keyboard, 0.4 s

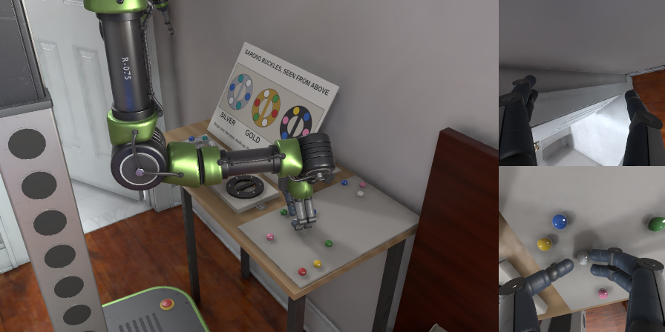R 105 735 899, 0 100 0, 32 0 -95, 21, tips 0 -20 129, 12 18 131, -12 18 131. L -302 490 1813, 9 66 75, 16 73 -66, 126, tips 0 75 145, 12 -74 147, -12 -74 147. Base. Camera 749, 0 54 84, 100 1 0

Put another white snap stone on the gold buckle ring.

R> a1 f4 x16 thumb 0 5 0 index 0 -4 0 middle 0 -5 0
